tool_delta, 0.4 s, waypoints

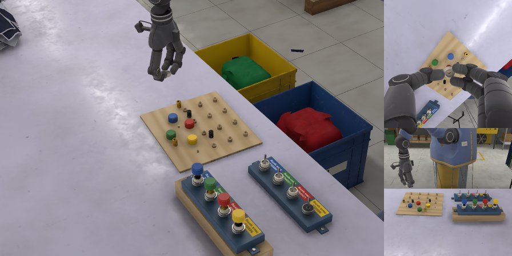R -119 1036 1558, 0 100 -1, 46 0 89, 12, tips 0 -18 158, 15 18 160, -15 15 160. Base. Camera 2124, -3 62 78, 100 4 0

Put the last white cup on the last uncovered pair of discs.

R380402499499499523497t500501499i500497499m500499500 B500500500
